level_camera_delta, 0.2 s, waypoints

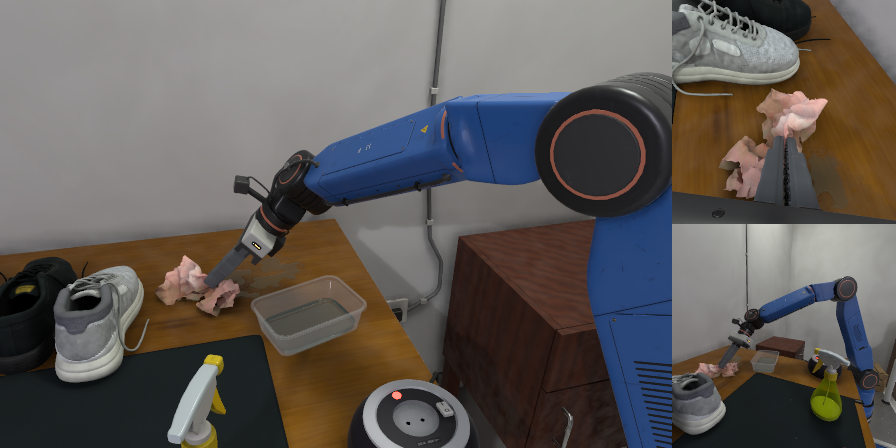R -223 529 809, -67 74 4, 7 1 100, 3. Camera 562, 1 45 89, 100 -1 0

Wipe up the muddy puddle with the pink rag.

R539505513500500500502
